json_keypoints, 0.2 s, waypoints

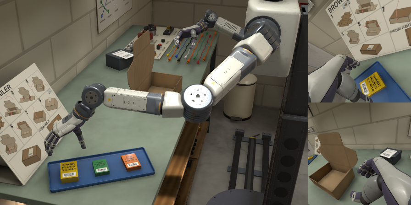R 434 -340 1023, 0 77 -63, 98 11 14, 52, tips 15 14 124, 21 80 125, 4 80 126, -12 80 121, -27 83 109. L 657 570 952, 0 0 -100, -90 -44 0, 94, tips 15 8 124, 21 -101 126, 4 -101 125, -12 -102 121, -28 -101 104. Base. Camera 100 1541 1704, 22 -85 -47, -97 -26 1
{"right": {"points": [433.5, -432.6, 1099.5, 398.5, -343.7, 1018.4, 469.1, -335.9, 1028.3], "thumb": [14.8, 13.5, 124.2], "index": [21.1, 80.2, 125.2], "middle": [4.1, 80.4, 125.5], "ring": [-12.0, 80.5, 121.4], "little": [-27.3, 82.8, 109.4]}, "left": {"points": [657.0, 569.5, 1072.0, 605.4, 544.4, 952.1, 707.6, 594.7, 951.8], "thumb": [15.1, 7.6, 124.2], "index": [20.8, -101.2, 125.7], "middle": [3.7, -101.4, 125.1], "ring": [-12.2, -102.1, 121.4], "little": [-27.8, -100.8, 104.2]}, "base": [0.0, 0.0, 0.000]}

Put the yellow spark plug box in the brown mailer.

{"right": {"points": [433.5, -432.5, 1099.6, 398.4, -343.7, 1018.5, 469.2, -335.9, 1028.4], "thumb": [14.9, 13.6, 124.2], "index": [21.1, 80.0, 125.2], "middle": [4.0, 80.2, 124.7], "ring": [-11.9, 80.4, 121.3], "little": [-27.4, 83.2, 109.6]}, "left": {"points": [655.9, 572.5, 1041.0, 609.2, 548.8, 921.1, 701.8, 596.4, 920.8], "thumb": [15.1, 1.6, 124.2], "index": [20.8, -98.2, 125.7], "middle": [3.7, -96.4, 125.1], "ring": [-12.2, -96.1, 121.4], "little": [-28.0, -100.6, 105.0]}, "base": [0.0, -0.1, 0.000]}
